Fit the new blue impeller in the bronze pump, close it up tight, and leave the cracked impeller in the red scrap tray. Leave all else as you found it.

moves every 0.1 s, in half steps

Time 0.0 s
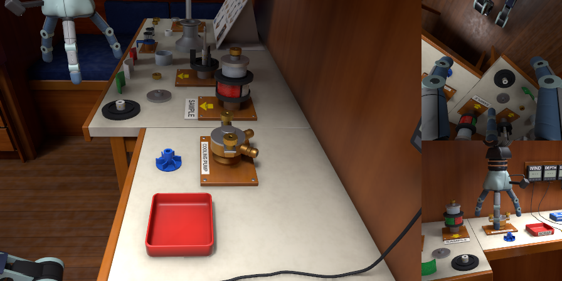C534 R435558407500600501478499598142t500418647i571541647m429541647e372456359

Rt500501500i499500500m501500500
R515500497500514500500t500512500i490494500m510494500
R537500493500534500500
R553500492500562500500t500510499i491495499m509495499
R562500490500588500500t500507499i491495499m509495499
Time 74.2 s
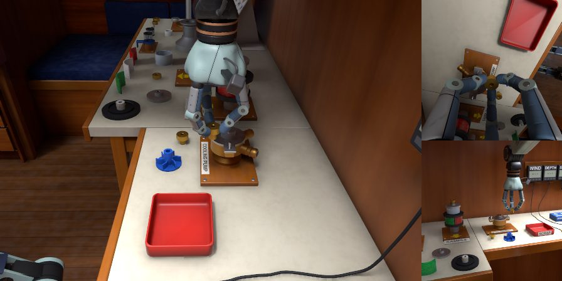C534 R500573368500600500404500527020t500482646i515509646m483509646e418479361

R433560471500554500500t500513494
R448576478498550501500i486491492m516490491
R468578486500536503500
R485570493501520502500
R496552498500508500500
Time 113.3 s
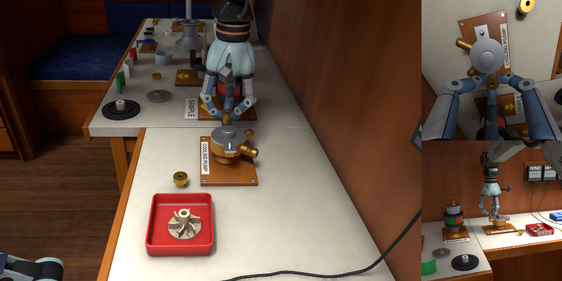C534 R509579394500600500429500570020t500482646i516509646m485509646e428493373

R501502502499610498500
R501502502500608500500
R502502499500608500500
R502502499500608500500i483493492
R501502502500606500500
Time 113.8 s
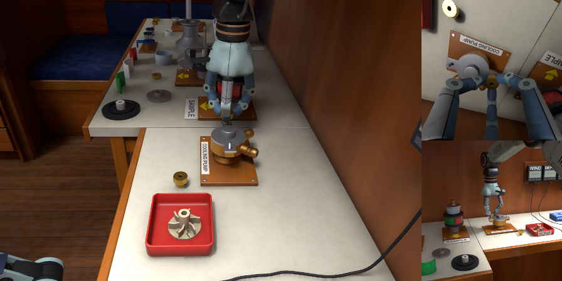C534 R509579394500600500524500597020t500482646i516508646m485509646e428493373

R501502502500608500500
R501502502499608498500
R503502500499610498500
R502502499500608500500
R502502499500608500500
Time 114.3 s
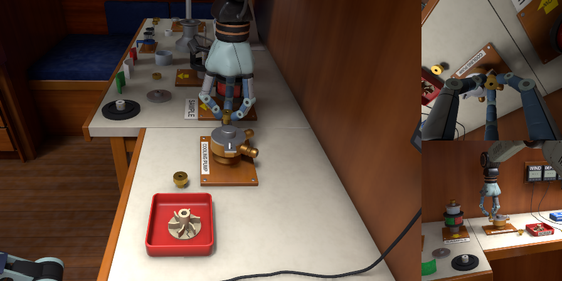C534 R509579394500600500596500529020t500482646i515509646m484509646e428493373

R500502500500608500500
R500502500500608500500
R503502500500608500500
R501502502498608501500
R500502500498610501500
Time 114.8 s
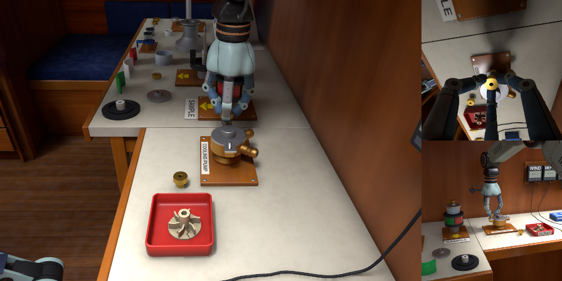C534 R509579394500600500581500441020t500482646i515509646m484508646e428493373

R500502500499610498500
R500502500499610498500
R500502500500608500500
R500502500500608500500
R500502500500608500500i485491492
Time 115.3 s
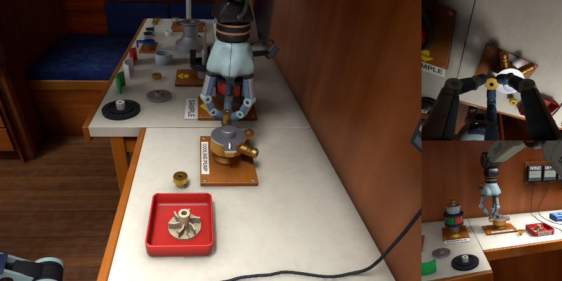C534 R509579394500600500479500402020t500482646i515509646m484509646e428493373

R501502502500606500500
R501502502498608501500
R501502502497602500500
R501502502499564498500
hold
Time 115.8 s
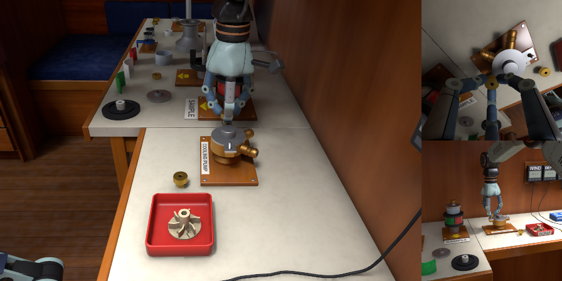C534 R509579394500600500411500453020t500482646i515509646m484509646e428493373

hold
R501502502500500500500
hold
Rt500508497i488494494m511494495
Rt500503499i496498498m504498498
R501502502500490500500t500499500i501500500m499500500
R500502500501450502500t500497500i502501500m497501500
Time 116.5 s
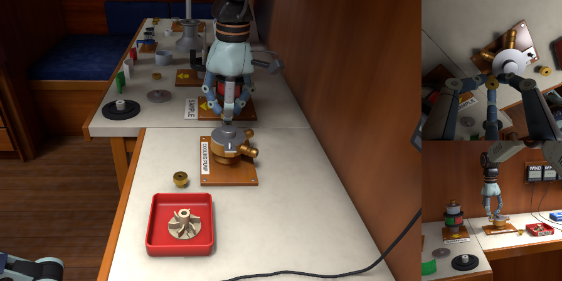C534 R509579394500600500414500448023t500481646i517510647m483510646e428493373

R500502500501410502500t500497500i502501500m498501500
R502500499500394500500
R500498500500390500500
R500500500501392502500
R500500500503392500500i502501500m499501500
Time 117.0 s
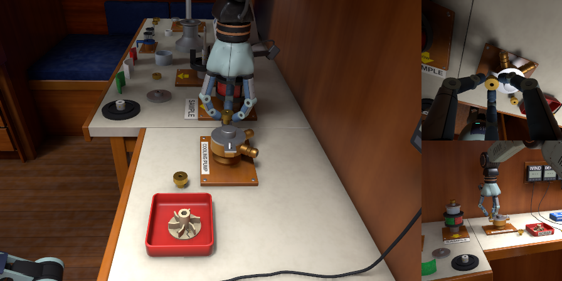C534 R509580394500600500498500400027t500479646i518511647m481511646e428493373

R500500500502390499500t500499500
R500500500500388500500
R500500500500390500500t500498501
R500500500501392502500m499500500
R500500500501390502500
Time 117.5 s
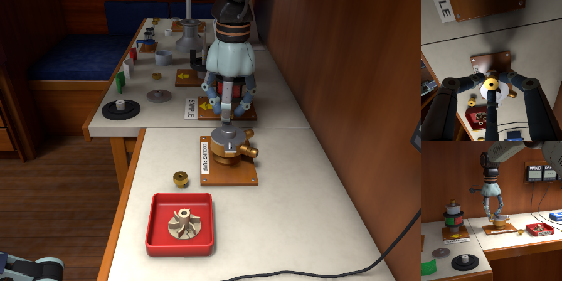C534 R509579394500600500586500448030t500477647i520512647m480511646e428493373

R500500500500390500500
R500500500500392500500
R500500500501392502500
R500500500501392502500
R500500500500390500500
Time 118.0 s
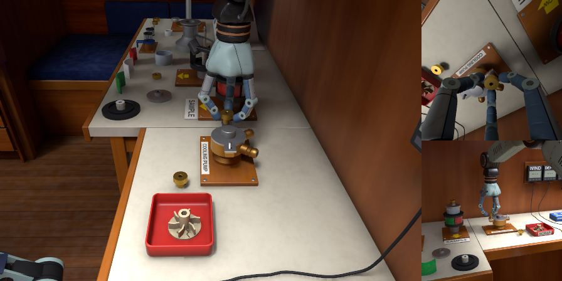C534 R509579394500600500588500548031t500477647i520512647m480511646e428493373

R500500500500390500500
R500500500501392502500
R500500500501390502500
R500500500502390499500
R500500500502390499500
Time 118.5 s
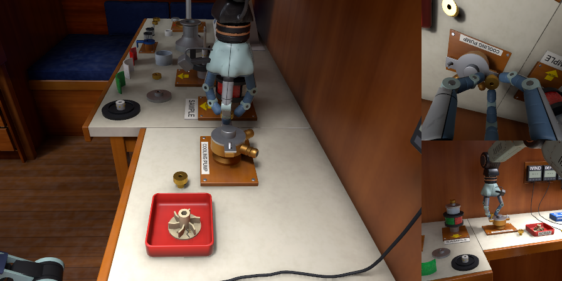C534 R509579394500600500503500600031t500477647i520512647m480511646e428493373

R500500500500390500500
R500500500500390500500
R500500500500392500500
R500500500500390500500
R500500500501392502500
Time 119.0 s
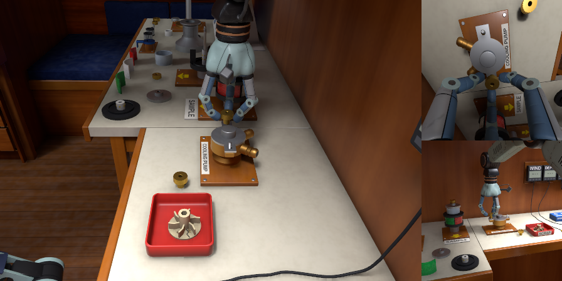C534 R509579394500600500415500552031t500477647i520512647m480511646e428493373

R500500500501390502500
R500500500500398500500
R500500500500436500500
R500500500500480500500
hold
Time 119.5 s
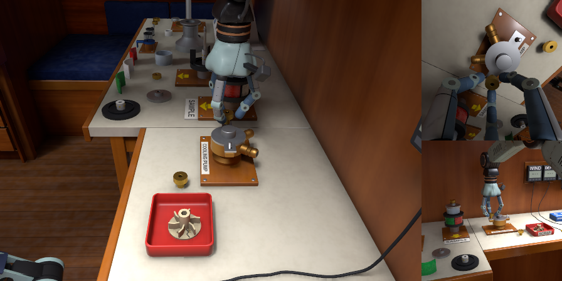C534 R509580394500600500400500495031t500477647i520512647m480511646e428493373

hold
Rt500505500i496497500m504498500
hold
R500498500500502500500t500505500i496497500m504498500
R500498500500506500500t500505500i495497500m504498500
R500500500500512500500t500502499i497498499m503499499
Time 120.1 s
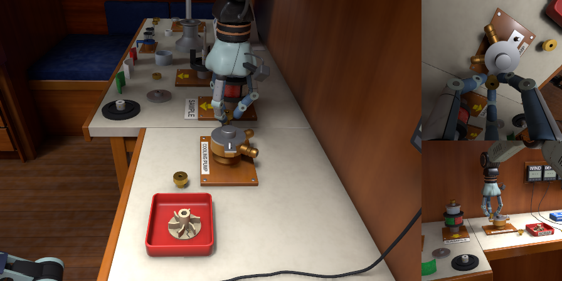C534 R509579394500600500400500499022t500482647i517510648m483510647e428493373

R498500501500524500500t500507496i491495495m509495495
R498500501500558500500t500512494i485492491m514491492
R500500500499592498500t500513493i483492490m515490491
R500498500499604498500t500513494
R500498500500606500500
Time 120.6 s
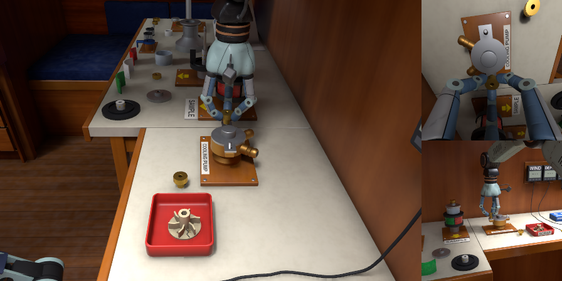C534 R509580394500600500424500565020t500483646i516508646m484509646e428493373

R500498500500608500500
R500498500500608500500
R501498502500608500500
R501498502499610498500
R501498502499608498500
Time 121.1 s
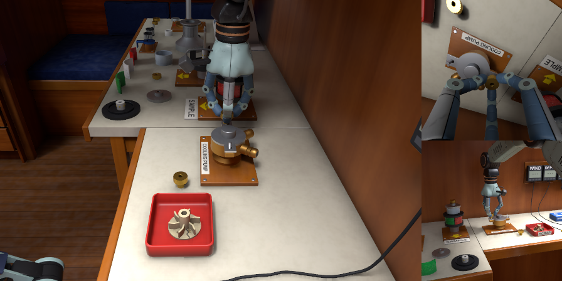C534 R509580394500600500516500599020t500482646i516508646m485509646e428493373

R500498500500608500500
R500498500500608500500
R501498502500608500500
R501498502500608500500
R500498500500608500500
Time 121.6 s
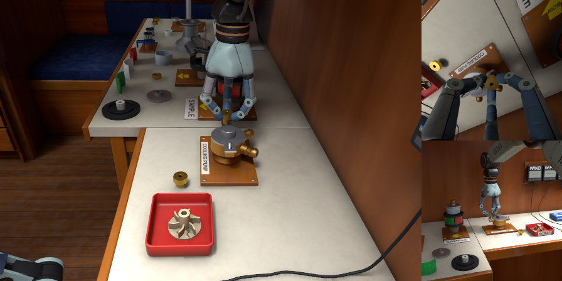C534 R509580394500600500593500537020t500482646i516508646m484509646e428493373

R500498500500608500500
R500498500500608500500
R500498500499608498500
R500498500499606498500
R500498500500606500500
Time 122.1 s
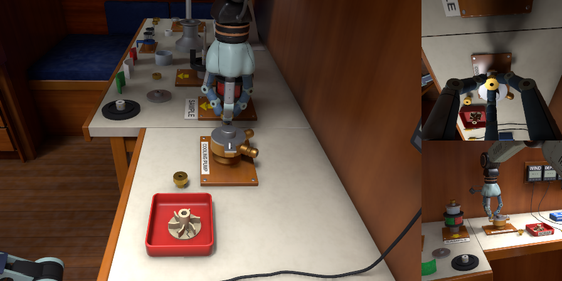C534 R509580394500600500585500448020t500482646i516508646m484509646e428492373

R500498500500608500500
R500498500500608500500
R500498500500608500500
R500498500500608500500
R500498500497608500500
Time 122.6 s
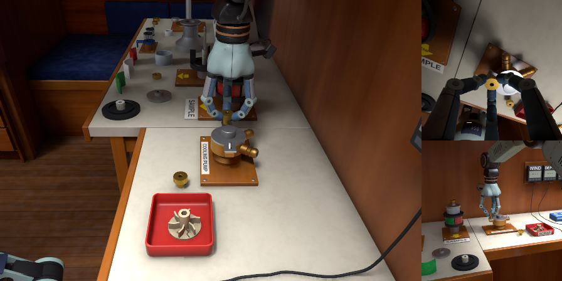C534 R509580394500600500489500401020t500482646i516508646m484509646e428493372

R500498500497608500500
R500498500500608500500
R500498500500608500500
R500500500499600498500i484493492m514490492
R500498500499562498500
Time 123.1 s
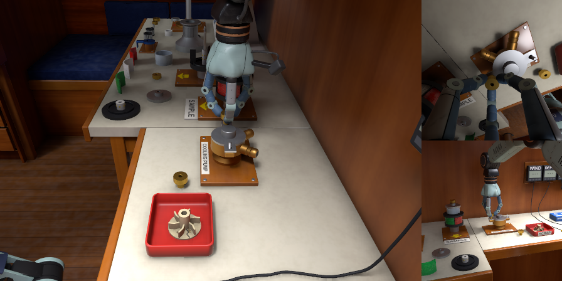C534 R509580394500600500415500448019t500483646i516509646m484509646e428493373

R500498500500520500500
hold
hold
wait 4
Rt500506497i492496496m507495496
R498498501500492500500t500501500i499500500m501500500
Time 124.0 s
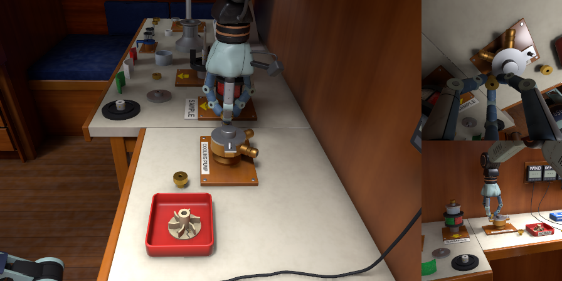C534 R509580394500600500411500455020t500482646i516509646m483509646e428493373

R498498501500452500500t500498500i502501500m498501500
R500500500500412500500t500496500i503502500m497502500
R500500500500394500500
R500500500501390502500
R500500500501390502500t500498500i501500500
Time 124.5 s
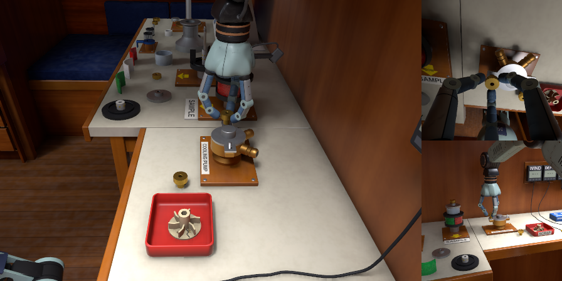C534 R509580394500600500477500403028t500478647i519512646m480511646e428493373

R500500500500392500500i501500500
R500500500500390500500i501500500
R500500500500388500500m499501500
R500500500501390502500
R500500500501390502500
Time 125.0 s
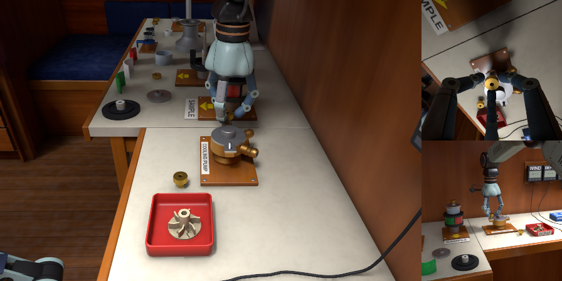C534 R509579394500600500573500431030t500477647i520512646m480511646e428493373

R500500500500390500500
R500500500500392500500
R500500500501390502500
R500500500501390502500
R500500500500392500500
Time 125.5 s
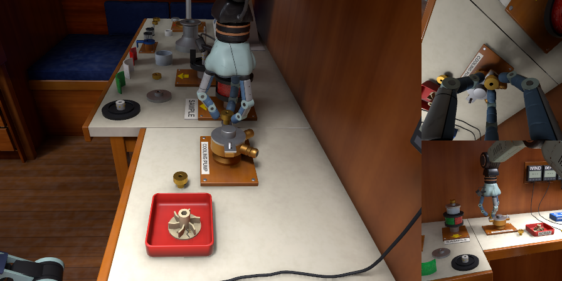C534 R509580394500600500596500528030t500477647i520512647m479512646e428493373

R500500500500392500500
R500500500501390502500
R500500500501390502500
R500500500500390500500
R500500500500390500500
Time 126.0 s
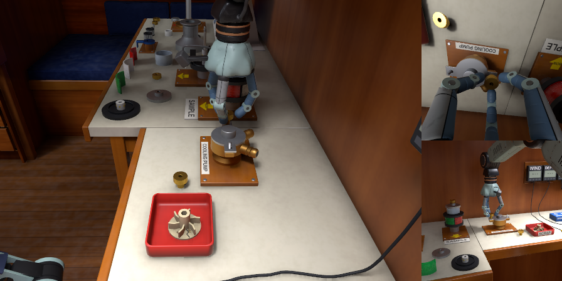C534 R509580394500600500523500597030t500477647i520512647m479512646e428493373

R500500500501392502500
R500500500501392502500
R500500500502390499500
R500500500502392499500
R500500500500392500500
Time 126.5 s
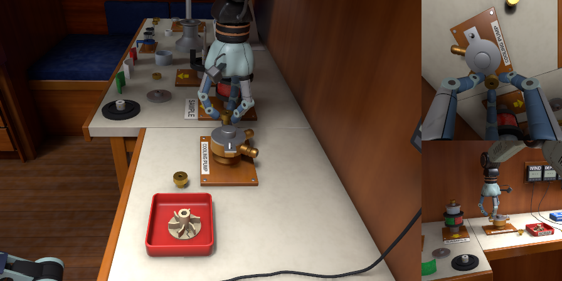C534 R509580394500600500428500570030t500477647i520512647m479512646e428493373

R500500500500390500500
R500500500500388500500
R500500500500398500500
R500500500500438500500
R500500500500478500500
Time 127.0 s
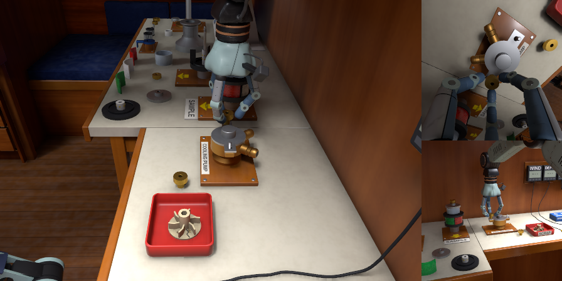C534 R509580394500600500400500496030t500477647i520512647m479512646e428493373

hold
R500500500500500500500
hold
Rt500505500i496498500m504498500
hold
R500500500500502500500t500505500i496497500
Rt500505500i498499500m504498500
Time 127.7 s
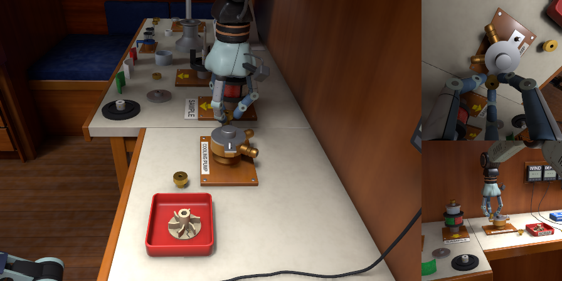C534 R509580394500600500400500497023t500481647i517510647m483510646e428493373

R500500500500504500500t500500499i500500499
R499500498500512500500t500503499i496498498m502499499
R499500498500526500500t500507497i490494496m507496496
R500500500500558500500t500511496i487492494m511493494
R500500500500590500500i488493494
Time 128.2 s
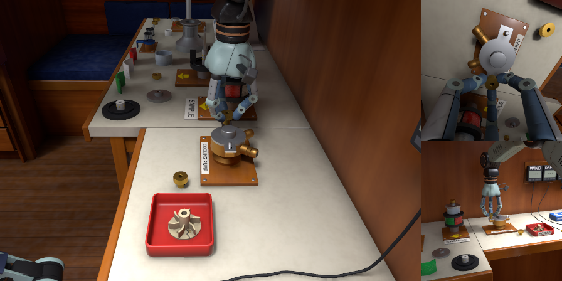C534 R509580394500600500405500530020t500482647i516509646m484509646e428493373

R500500500500604500500t500510495i488493494m511493494
R500500500500608500500t500511495i486492493m512492494
R500500500500608500500t500513494i484491492m514491492
R500500500498608501500i483491491
R500500500498608501500
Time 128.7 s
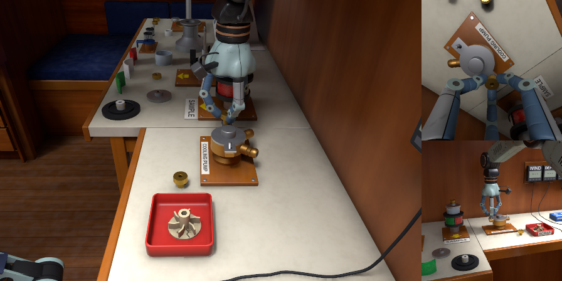C534 R509580394500600500476500597020t500483646i516509646m484509646e428493373

R500500500499608498500i484491491
R500500500499608498500
R500500500500608500500
R500500500500608500500
R500500500500610500500
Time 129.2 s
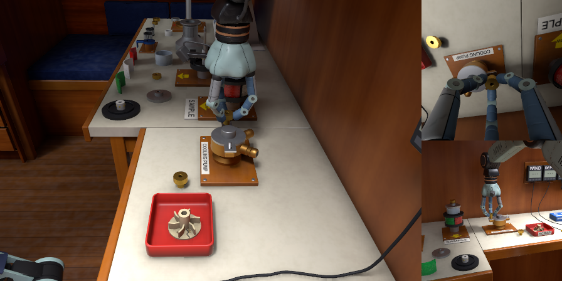C534 R509580394500600500571500571020t500483646i516509646m484509646e428493373

R500500500500608500500
R500500500500608500500
R500500500499606498500
R500500500499606498500
R502500499500608500500
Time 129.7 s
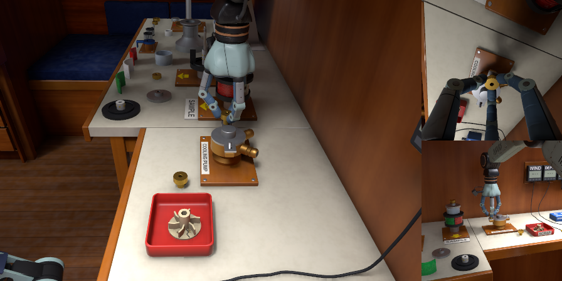C534 R509580394500600500597500476020t500483646i516509646m484509646e427492373

R502500499500608500500
R500500500500608500500
R500500500500608500500
R502500499498608501500
R500500500498608501500
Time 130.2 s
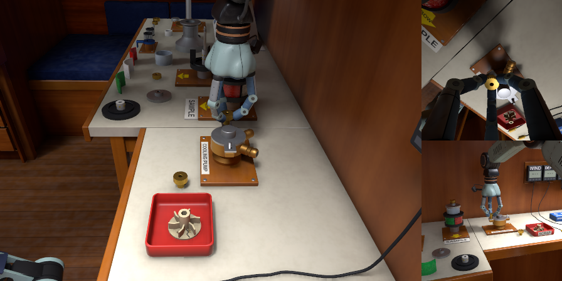C534 R509580394500600500540500408020t500482647i515509646m484509646e428493373

R500500500499608498500
R500500500499608498500m514490492
R500500500500608500500
R500500500500608500500
R500500500497608500500
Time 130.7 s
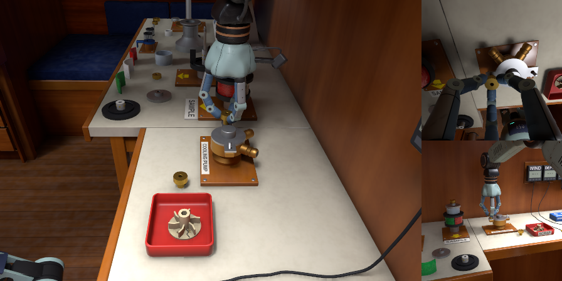C534 R509580394500600500434500425019t500482647i515509646m484509646e428493372

R500500500498602501500
R500500500500562500500
R500500500500522500500
Rt500511495i487492494m512492494
Rt500510496i490494495m510493495
Rt500507497i492495497m507495497
Rt500502499i497498499m503498499
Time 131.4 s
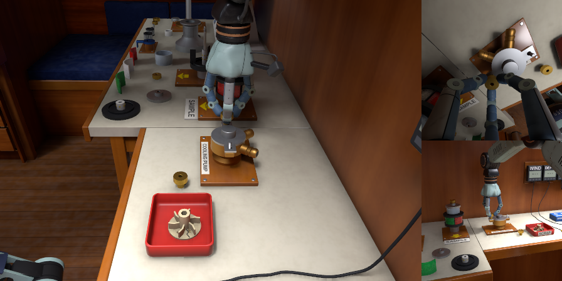C534 R509580394500600500411500455020t500482647i516509646m484509646e428493373

R500500500500490500500t500499500i501500500m499500500
R500500500500452500500t500497500i502501500m498501500
R500502500500412500500t500496499i503502499m497502499
R500502500500392500500
R500500500502390499500t500498500
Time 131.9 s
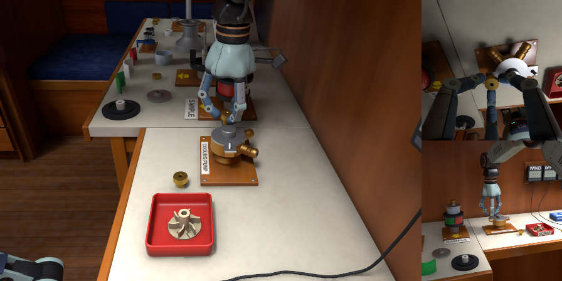C534 R509580394500600500440500420027t500478646i518511646m481510646e428493373

R500498500503392500500m500501500
R499498498501392502500i501500501m500501501
R500500500500392500500
R500500500500392500500
R500500500500390500500
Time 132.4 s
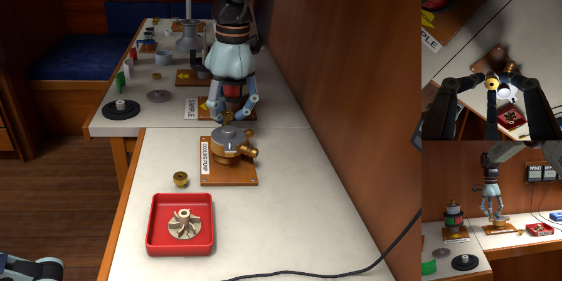C534 R509580394500600500548500412030t500477647i520512647m480512647e428493373

R500500500501390502500
R500500500501390502500
R500500500500390500500m499500500
R500500500500390500500
R500500500501390502500
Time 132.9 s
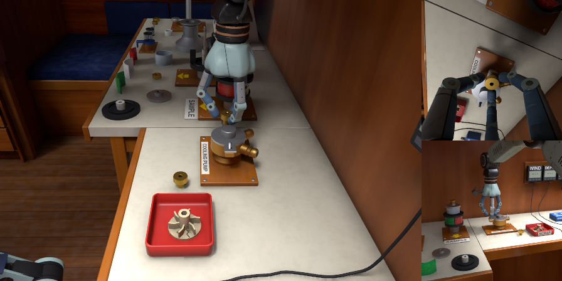C534 R509580394500600500600500498030t500477647i520512647m480512647e428493373

R500500500501392502500
R500500500502390499500
R500500500502390499500
R500500500500390500500
R500502500500392500500
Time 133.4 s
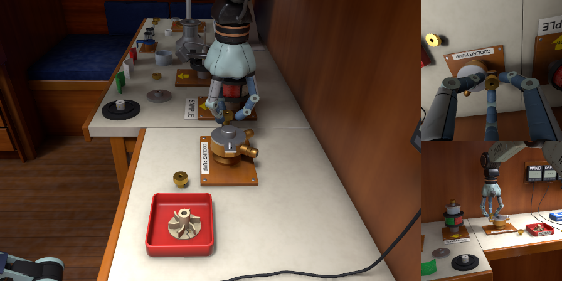C534 R509580394500600500561499579030t500477647i520512647m479512647e428492372

R500500500500390500500
R500500500500392500500
R500500500500392500500
R500500500500390500500
R500500500500390500500
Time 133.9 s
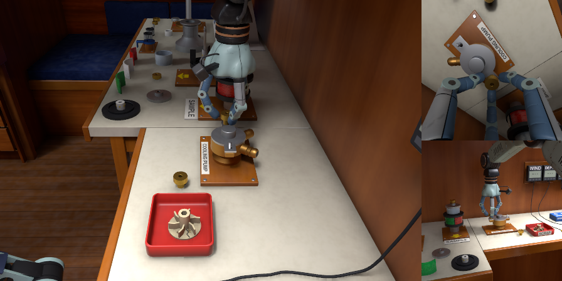C534 R509580394500600500452500588030t500477647i520512647m479512647e428492372

R500500500500392500500
R500500500500390500500
R500500500500390500500
R500500500500396500500
R500500500500438500500
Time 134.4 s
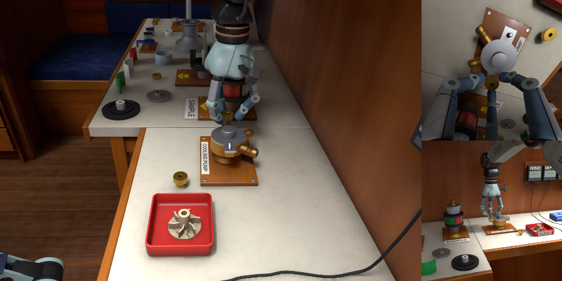C534 R509580394500600500401500514030t500477647i520512647m479512647e428493373

R500500500500478500500
hold
hold
Rt500505500i495497500m504498500
R500498500
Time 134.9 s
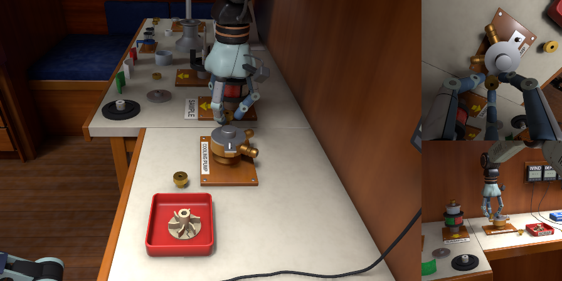C534 R509580394500600500400500496026t500479647i518510647m481511647e428493373

R500498500500502500500t500505500i495497500m504498500
R500500500500506500500t500501500m505497500
R501500502500512500500t500502499i497498498m502499499
R501500502500524500500t500506497i491495495m507496496
R500500500500558500500t500510495i486492492m511493493
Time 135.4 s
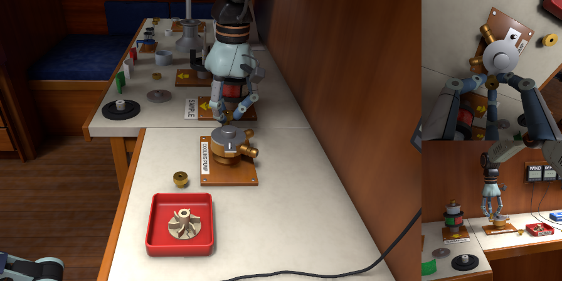C534 R509580394500600500400500506022t500481647i517509647m484510647e428493373

R500498500500592500500t500510496m511492494
R500498500500606500500t500510496i485493493m511492494
R500498500500606500500t500511495i483492492m512491493
R500498500498608501500t500512494i482492490m514490492
R501498502498610501500i482491490
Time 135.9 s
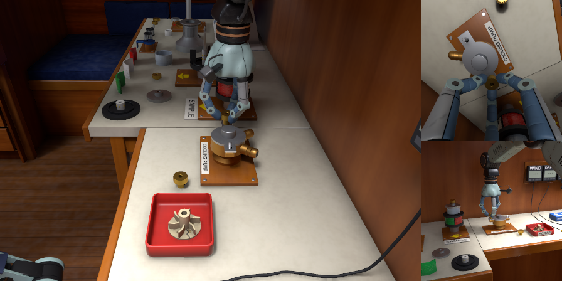C534 R509580394499600500456500590020t500482646i516508647m484510646e428493373

R501498502499610498500
R500498500499608498500
R500498500500606500500
R502498499500608500500
R500498500500608500500
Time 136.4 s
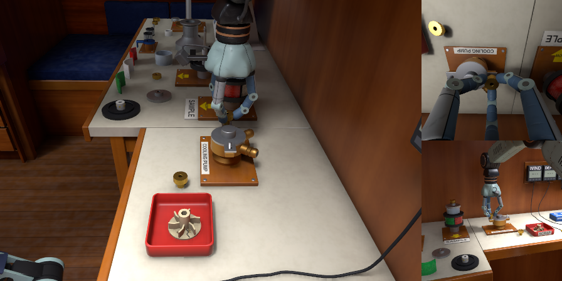C534 R509580394500600500545500589020t500482646i516508647m485509646e428493373

R500498500499610498500
R502498499499608498500
R500498500500608500500
R500498500500608500500
R502498499500606500500
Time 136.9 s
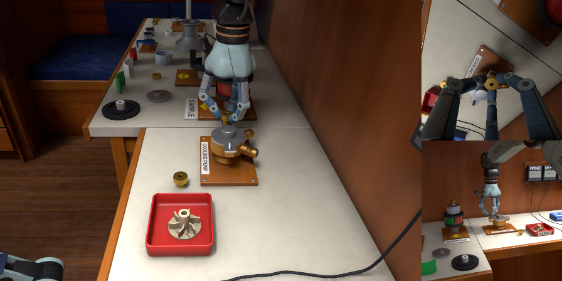C534 R509580394500600500600500496020t500482646i516508647m485509646e428493373

R500498500500608500500
R500498500498608501500t500513494i482493490m513490492
R500498500497608500500
R500500500499608498500
R500498500499608498500
